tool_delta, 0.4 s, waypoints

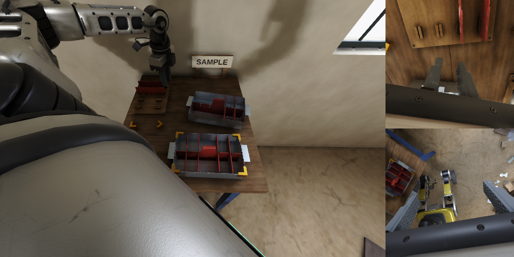R 354 6 7, 0 100 0, 74 0 -67, 110. L -109 358 509, 1 100 0, 34 0 94, 26. Base. Head 42 54. Camera 464, 0 81 59, 100 0 0

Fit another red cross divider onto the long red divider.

R500500500 L561507520500501462500 B500500500
